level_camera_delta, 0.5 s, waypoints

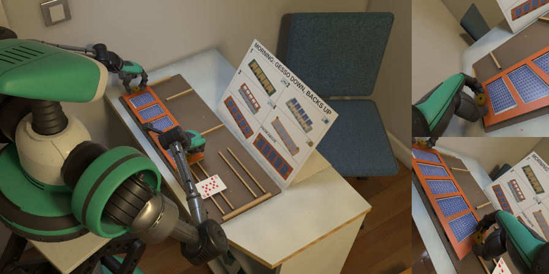R -45 1271 1061, 0 100 0, 50 0 87, 32, tips 14 22 124, 24 69 125, 6 69 125, -10 42 57, -22 41 52. L -244 1270 1376, 1 100 -1, -79 0 -62, 30, tips 14 -26 124, 23 -70 125, 6 -72 125, -10 -43 56, -22 -41 51. Base. Camera 2099, 1 74 67, 100 -1 0

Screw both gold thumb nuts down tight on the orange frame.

R500501502499401500501t501500500i500501500m500501500r500498508l500499506 L499501500500401501501t500500500i500501500m500500500r500500500l501500500 B500500500
